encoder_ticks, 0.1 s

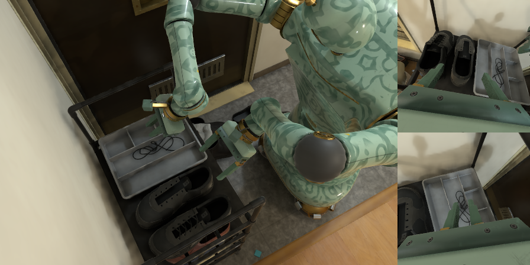R joints 134 26 -113 104 -142 97 55, 674 -153 774, 53 -26 -81, -13 -96 23, 22. L joints 146 1 -125 126 -155 94 109, 561 21 760, 78 3 -63, 4 -100 0, 90. Torso joints 67. Camera 756 354 1680, -20 -42 -89, -89 46 -2
3573,2340,765,3226,430,3156,2670,22,3710,2058,630,3484,286,3112,3292,90,67

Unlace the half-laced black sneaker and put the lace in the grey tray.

3587,2347,774,3231,442,3163,2661,22,3710,2058,630,3483,287,3113,3291,90,67
